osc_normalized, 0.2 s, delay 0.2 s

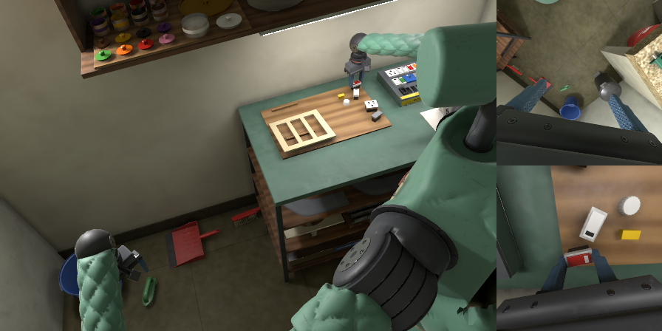R 701 -818 871, 0 -1 -100, 39 92 0, 45. L 649 499 1094, 0 0 -100, 0 100 0, 110. Base. Camera 16 539 2076, 49 -43 -76, -76 -64 -12

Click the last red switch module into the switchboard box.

[-0.190, -0.066, 0.181, 0.001, -0.011, -0.380, 0.37, -0.001, 0.002, 0.000, 0.000, 0.000, 0.000, -1.00, 0.000, 0.000, 0.000]
